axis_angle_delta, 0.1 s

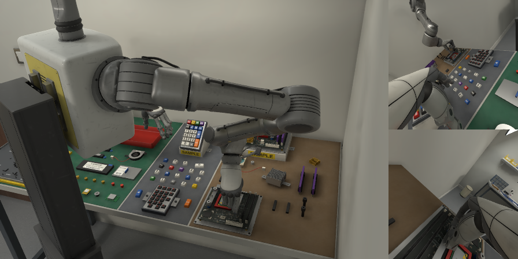R 352 -276 36, -1 -2 -100, -79 -61 2, 0, tips 18 39 122, 19 62 122, 7 48 68, -11 46 60. L 379 193 133, 0 0 -100, -14 99 -1, 104, tips 9 10 133, 25 -112 135, 7 -113 135, -11 -113 131. Base. Camera -307 -903 880, 54 67 -51, 75 -66 -7

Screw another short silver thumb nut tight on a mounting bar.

right position: -0.1 0.0 0.1; rotation: 0.01 0.01 -1.00 31.0; gripper: 0.0; thumb: 0.2 1.5 -0.6; index: 0.2 -1.0 -0.5; middle: 0.0 0.0 0.0; ring: 0.0 0.0 0.0
left position: 0.0 0.0 0.0; rotation: 1.00 0.05 -0.02 0.1
base: 0.0 0.0 0.0
